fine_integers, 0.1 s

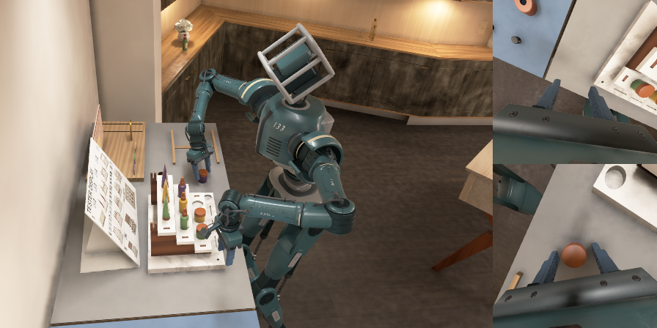R 279 -230 20, -12 21 -97, 88 48 0, 62. L 419 342 149, 0 0 -100, 0 -100 0, 54. Base. Camera 860 1216 1188, -39 -72 -58, -91 41 10
27894,-23004,2016,-14918,-25168,-1756,6213,41884,34226,14893,-31411,53,-31,5412,0,0,0

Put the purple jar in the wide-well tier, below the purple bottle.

27892,-23004,916,-14925,-25179,-1768,6213,41867,34231,14875,-31411,52,-29,5411,-3,0,-2
